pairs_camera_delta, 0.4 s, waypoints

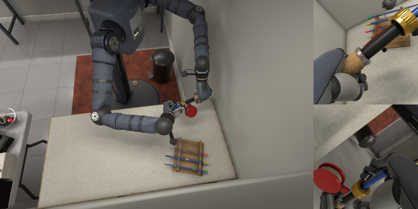R 127 5 878, 77 -46 45, -54 -8 84, 38, tips 15 20 124, 24 74 125, 7 73 125, -10 40 66, -22 39 60. L 220 -21 973, -14 46 88, -36 -85 38, 0, tips 14 -61 112, 21 -41 67, 4 -39 66, -11 -35 63, -20 -30 57. Base. Camera 1032, 2 -44 -90

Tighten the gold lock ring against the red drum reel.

R: position x=+0 y=-1 z=+0 rotation rx=-37.4 ry=+18.4 rz=-11.0 grip=-1 thumb thumb_x=-1 thumb_y=+0 thumb_z=+0 index index_x=+0 index_y=+0 index_z=+0 middle middle_x=+0 middle_y=+0 middle_z=+0 ring ring_x=+0 ring_y=+0 ring_z=+0 little little_x=+0 little_y=+1 little_z=+0 | L: position x=-8 y=-11 z=+0 rotation rx=+9.9 ry=-5.0 rz=+2.6 thumb thumb_x=+2 thumb_y=-14 thumb_z=-9 index index_x=+0 index_y=-3 index_z=-3 middle middle_x=+0 middle_y=-2 middle_z=-7 ring ring_x=-1 ring_y=-3 ring_z=-4 little little_x=+2 little_y=+0 little_z=-3 | base forward=+0 left=+0 turn_left=+0.0
